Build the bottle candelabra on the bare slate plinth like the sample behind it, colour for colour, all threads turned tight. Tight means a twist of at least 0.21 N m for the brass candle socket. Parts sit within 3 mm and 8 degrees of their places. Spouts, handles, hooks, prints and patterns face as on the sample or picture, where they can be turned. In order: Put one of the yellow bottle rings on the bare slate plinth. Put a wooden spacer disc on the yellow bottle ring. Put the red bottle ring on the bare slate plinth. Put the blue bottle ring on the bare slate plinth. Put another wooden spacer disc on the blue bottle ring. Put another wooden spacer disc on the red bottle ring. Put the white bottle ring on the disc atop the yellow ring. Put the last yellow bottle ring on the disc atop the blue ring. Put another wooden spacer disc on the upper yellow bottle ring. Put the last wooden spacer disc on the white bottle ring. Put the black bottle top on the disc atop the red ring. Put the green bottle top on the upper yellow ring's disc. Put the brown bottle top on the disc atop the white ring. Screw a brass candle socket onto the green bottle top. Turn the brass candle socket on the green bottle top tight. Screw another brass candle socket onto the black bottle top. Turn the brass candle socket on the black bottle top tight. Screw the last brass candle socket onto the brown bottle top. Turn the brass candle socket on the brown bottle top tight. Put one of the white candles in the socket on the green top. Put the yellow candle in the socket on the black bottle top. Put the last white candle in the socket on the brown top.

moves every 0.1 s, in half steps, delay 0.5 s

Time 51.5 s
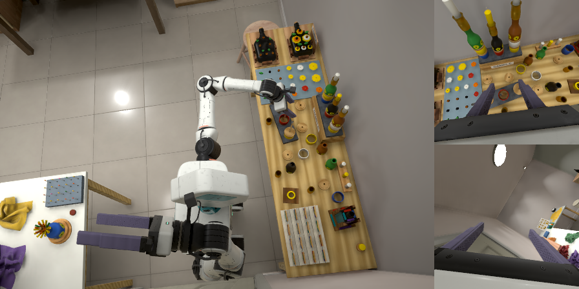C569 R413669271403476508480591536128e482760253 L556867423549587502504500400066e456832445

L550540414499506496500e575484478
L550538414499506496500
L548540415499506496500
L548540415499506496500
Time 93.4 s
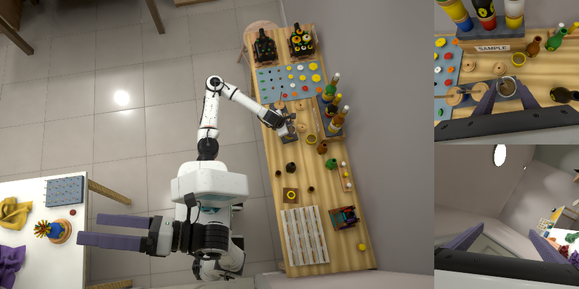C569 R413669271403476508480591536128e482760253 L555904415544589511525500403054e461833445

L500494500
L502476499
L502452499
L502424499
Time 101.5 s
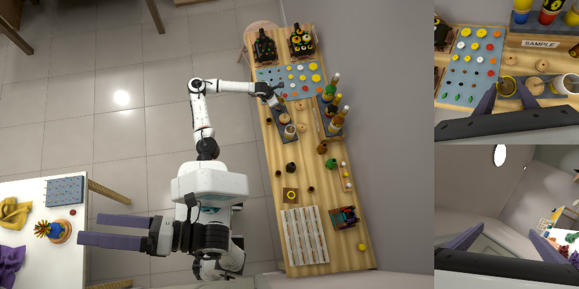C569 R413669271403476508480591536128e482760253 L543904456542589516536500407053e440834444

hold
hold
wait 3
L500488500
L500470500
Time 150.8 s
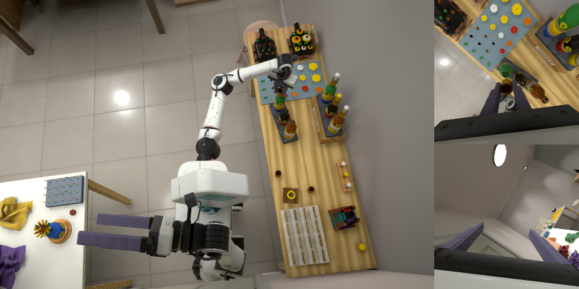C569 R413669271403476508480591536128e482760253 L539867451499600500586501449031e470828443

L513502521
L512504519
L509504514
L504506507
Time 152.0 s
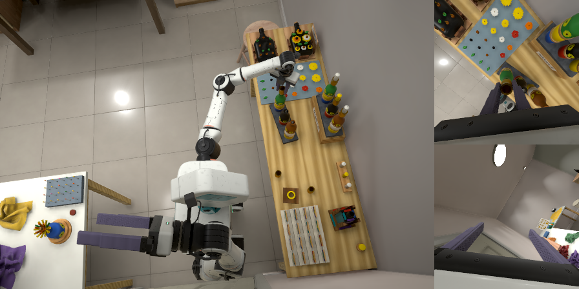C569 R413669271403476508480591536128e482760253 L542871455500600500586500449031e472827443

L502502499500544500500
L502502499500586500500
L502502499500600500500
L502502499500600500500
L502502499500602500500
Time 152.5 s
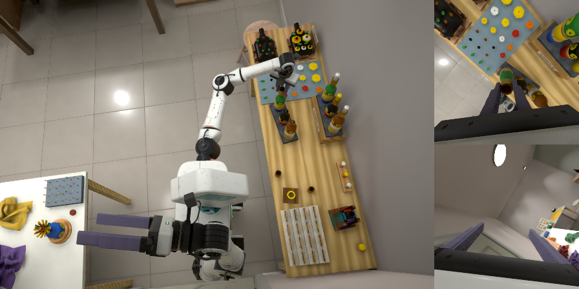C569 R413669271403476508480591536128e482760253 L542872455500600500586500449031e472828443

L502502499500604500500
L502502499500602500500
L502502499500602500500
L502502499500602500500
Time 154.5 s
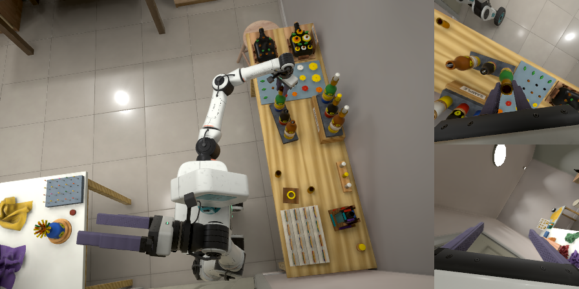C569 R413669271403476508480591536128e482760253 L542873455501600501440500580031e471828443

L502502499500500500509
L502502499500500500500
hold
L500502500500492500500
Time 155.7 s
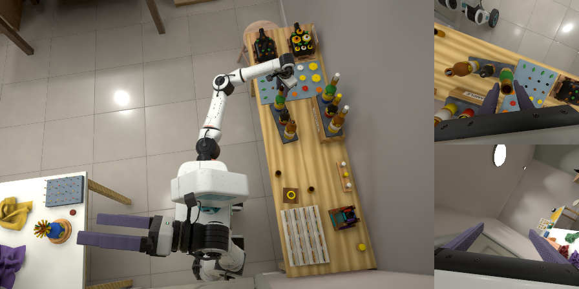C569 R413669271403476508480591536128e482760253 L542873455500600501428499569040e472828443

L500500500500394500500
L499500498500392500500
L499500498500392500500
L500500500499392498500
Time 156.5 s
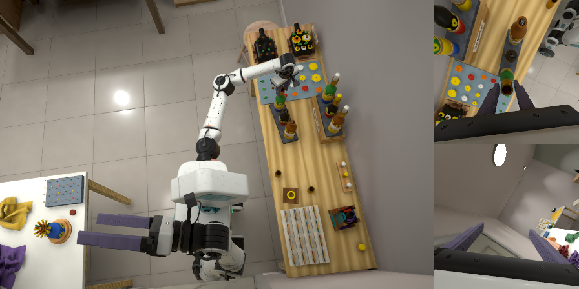C569 R413669271403476508480591536128e482760253 L542873455499600500434500425040e472829443

L501500502500392500500
L500500500500392500500
L500500500500394500500
L500500500500394500500
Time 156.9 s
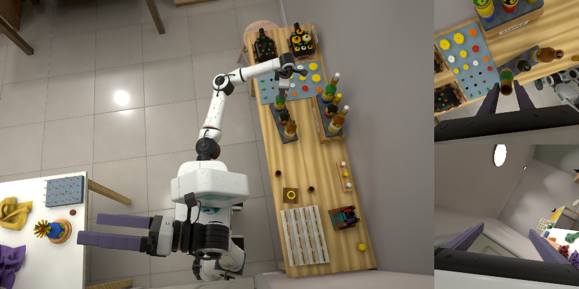C569 R413669271403476508480591536128e482760253 L542873455500600500509500400040e472828443

L500500500500392500500
L500500500500392500500
L500500500500392500500
L500500500500392500500e499494498
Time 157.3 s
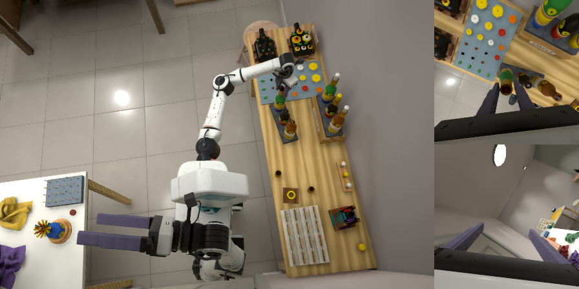C569 R413669271403476508480591536128e482760253 L542873455500600500578500438040e472828443

L500500500500394500500
L500500500500394500500
L500502500498392501500
L500500500498400501500
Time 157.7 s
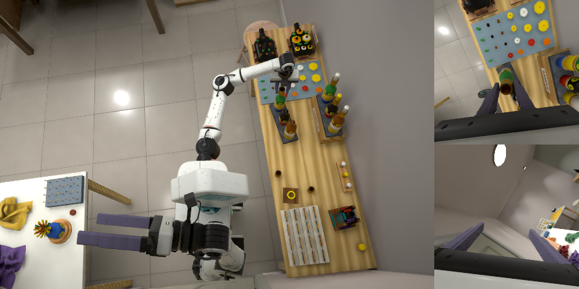C569 R413669271403476508480591536128e482760253 L542873455501600500599499514040e472829443

L500500500500438500500
L500500500500478500500
hold
L500500500500500500460
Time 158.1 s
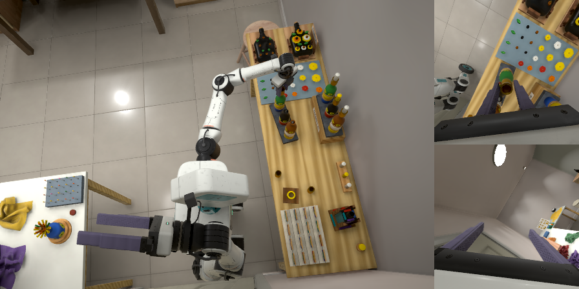C569 R413669271403476508480591536128e482760253 L542873455500600500559499581040e472828443

hold
hold
hold
L500500500500508500500
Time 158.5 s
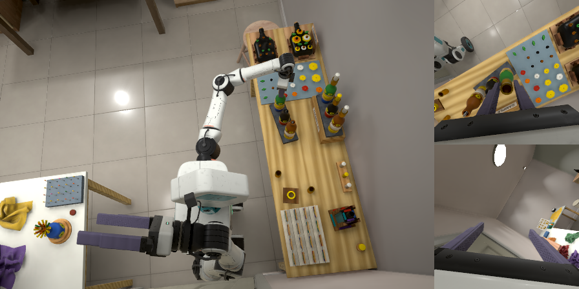C569 R413669271403476508480591536128e482760253 L542873455500600500524500597040e472828443

L500500500500546500500
L500500500500586500500
L500500500500604500500
L500500500500606500500
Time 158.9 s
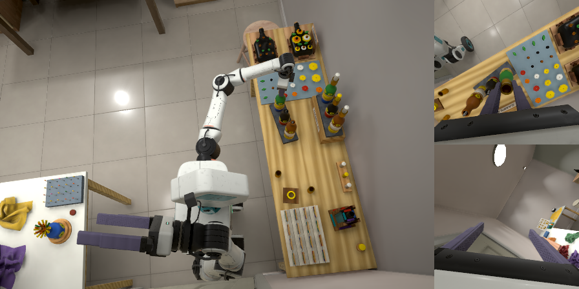C569 R413669271403476508480591536128e482760253 L542873455500600500524500597031e472828443

L500500500500606500500
L500500500500608500500e499494498
L500500500500608500500
L501500502500608500500
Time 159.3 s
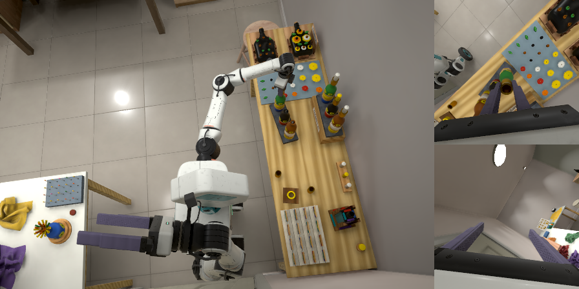C569 R413669271403476508480591536128e482760253 L542873455500600500562500578031e472829443

L501500502500608500500
L503500501500606500500
L503500501500606500500
L502500499499608498500
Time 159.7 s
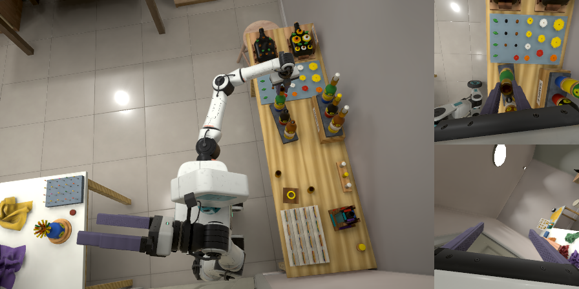C569 R413669271403476508480591536128e482760253 L542873455500600500598500519031e472828443

L502500499499608498500
L502500499499608498500
L504500499499608498500
L504500499499608498500e497494499
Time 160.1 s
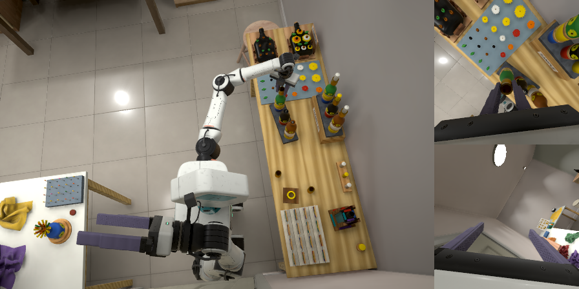C569 R413669271403476508480591536128e482760253 L542873455499600499576500435031e472828443

L504500499500608500500
L504500499500608500500
L503500497499608498500
L503500497499608498500
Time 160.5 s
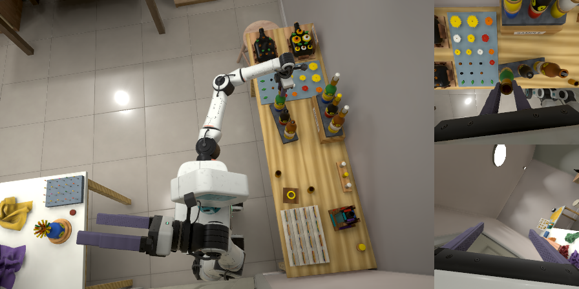C569 R413669271403476508480591536128e482760253 L542873455499600500505500400031e472829443

L503500497498608501500
L503500497500608500500
L501500497500608500500
L501500497498608501500
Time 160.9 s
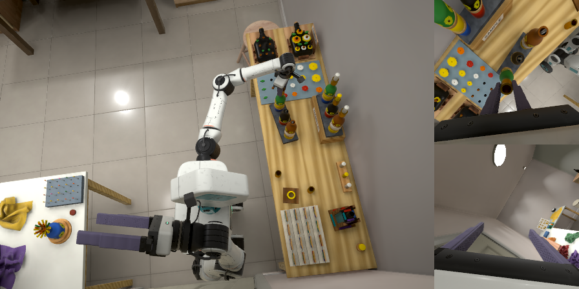C569 R413669271403476508480591536128e482760253 L542873456499600500439500421031e472828443

L501500497498608501500
L501500497500608500500
L501500497500608500500e497494499
L499500498500600500500
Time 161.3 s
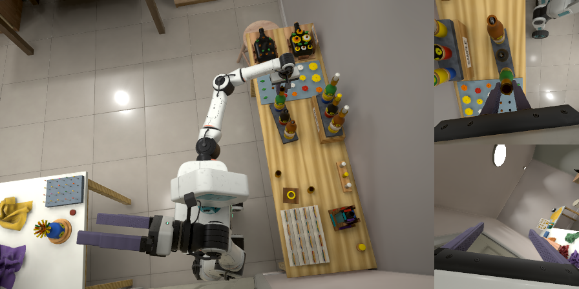C569 R413669271403476508480591536128e482760253 L542873456500600501401500490031e472828443

L499500498500562500500
L499500498500524500500
hold
hold
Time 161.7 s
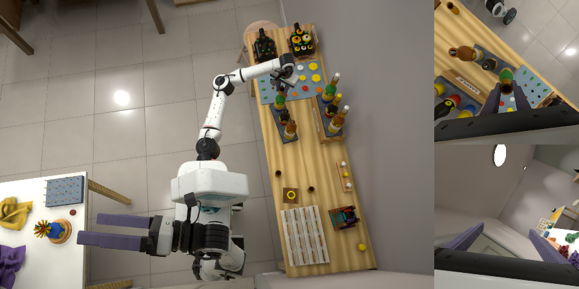C569 R413669271403476508480591536128e482760253 L542873456500600501431500572031e472828443

L499500498500498500510
L499500498500498500509
hold
hold
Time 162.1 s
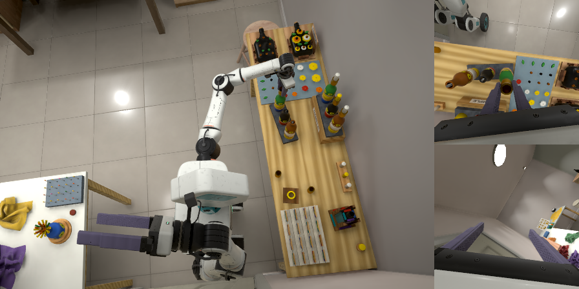C569 R413669271403476508480591536128e483760253 L542873456501600501463500593031e471828443

L500500500498492501500
L500500500498456501500
L500500500500416500500
L500500500501396502500
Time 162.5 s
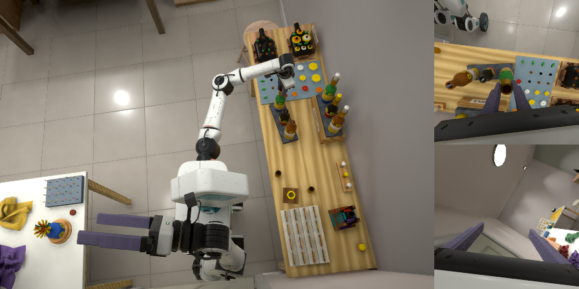C569 R413669271403476508480591536128e483760253 L542873455501600501463500593040e471828443

L500500500500392500500
L500500500500392500500
L498500501500392500500
L500500500500392500500
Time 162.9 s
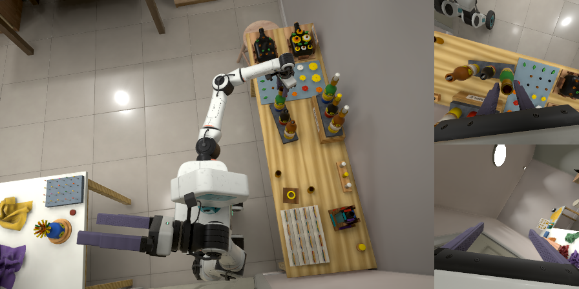C569 R413669271403476508480591536128e483760253 L542873455500600500435500576040e471828443

L500500500500392500500
L500500500500394500500e499494498
L500500500500394500500
L500498500500392500500
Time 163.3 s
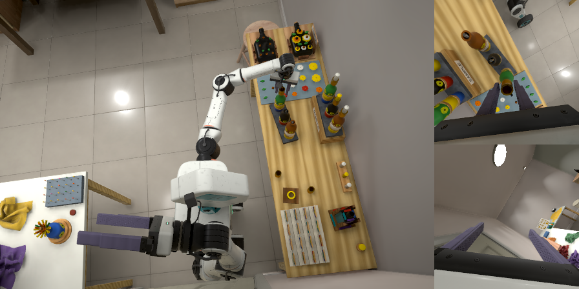C569 R413669271403476508480591536128e483760253 L542873455500600500400500505040e472828443

L500500500500392500500
L500500500500392500500
L500500500500394500500
L500500500500394500500
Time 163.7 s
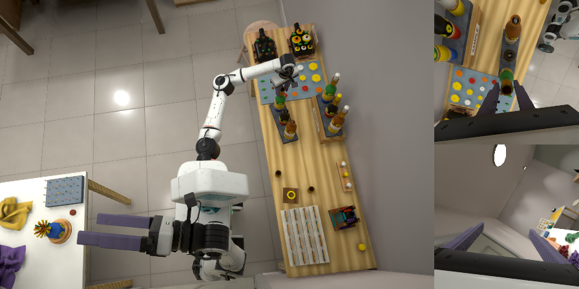C569 R413669271403476508480591536128e483760253 L542873455499600500427500432040e472828443

L500500500500392500500
L500500500500392500500
L500500500500392500500
L500500500502394499500e497494499
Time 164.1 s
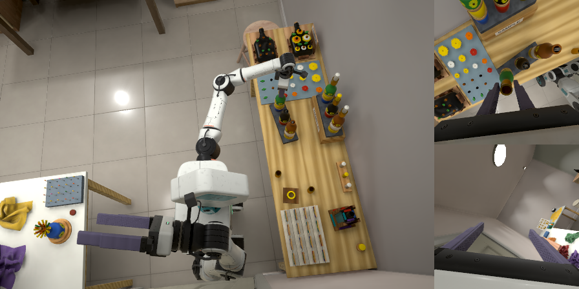C569 R413669271403476508480591536128e483760253 L542873455499600500489500401040e472828443

L500500500502394499500
L500500500500392500500
L500502500500392500500
L500500500500392500500
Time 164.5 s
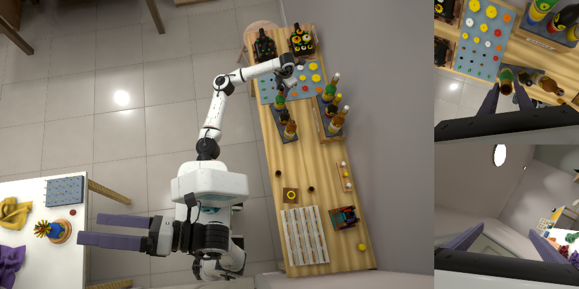C569 R413669271403476508480591536128e483760253 L542873455500600499564500423040e472829443

L500500500500392500500
L500500500500394500500
L500500500500394500500
L500500500500392500500
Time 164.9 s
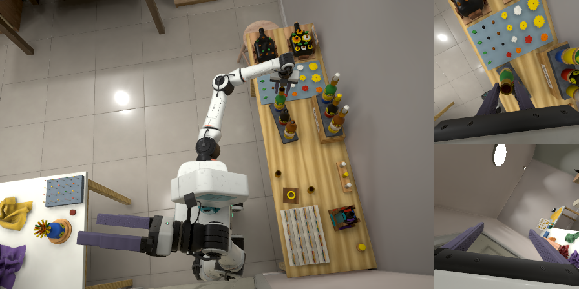C569 R413669271403476508480591536128e482760253 L542873455500600500600500504040e472828443

L500500500500400500500
L500500500500438500500
L500500500500478500500
hold
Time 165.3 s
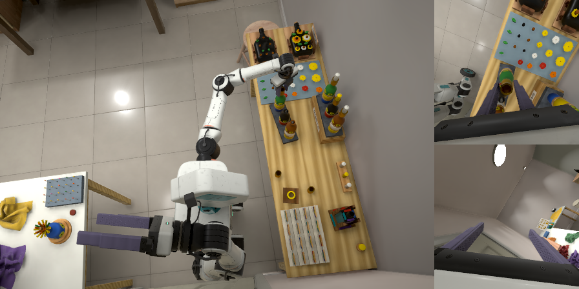C569 R413669271403476508480591536128e482760253 L542873455500600500566499575040e471829443

L500500500500500500460
hold
hold
hold
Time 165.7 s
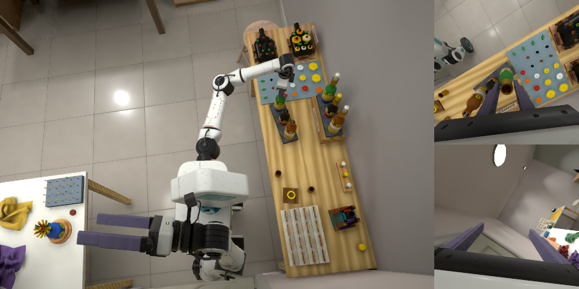C569 R413669271403476508480591536128e482760253 L542873455500600501524499597040e472829443

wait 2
L500500500498508501500
L500500500498546501500
L500500500500586500500e497494499
L500500500500604500500
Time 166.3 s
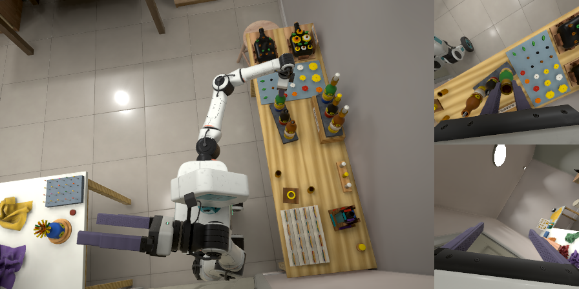C569 R413669271403476508480591536128e482760253 L542873455500600501524499597031e472829443

L500500500500606500500
L500500500500606500500
L500500500500608500500
L500500500500608500500
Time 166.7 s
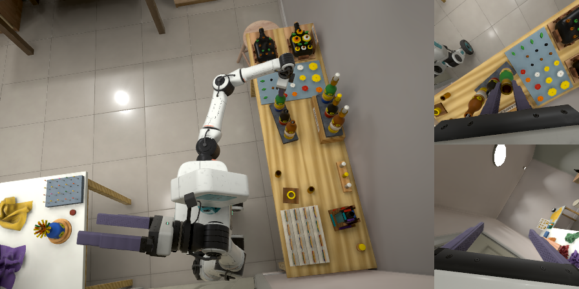C569 R413669271403476508480591536128e482760253 L542873455500600500546500589031e472828443

L500500500500608500500
L502500499500608500500
L502500499500606500500
L502500499500606500500
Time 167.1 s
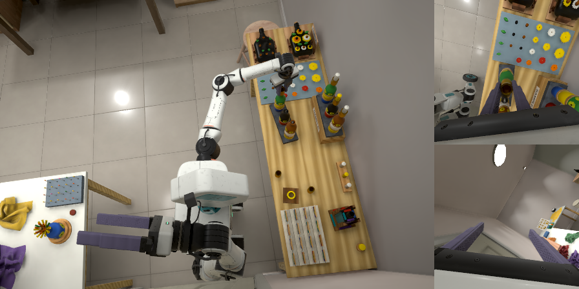C569 R413669271403476508480591536128e483760253 L542873455500600500596500529031e471828443

L502500499500608500500e501492497
L502500499500608500500
L502500499500608500500
L502500499500608500500
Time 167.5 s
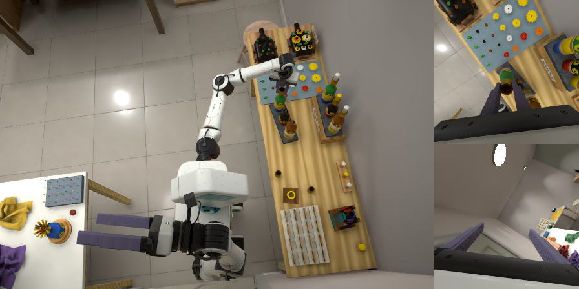C569 R413669271403476508480591536128e483760253 L542873455500600500587500451031e472829443

L502500499500608500500
L502500499500608500500
L504500499500608500500
L503500497500608500500
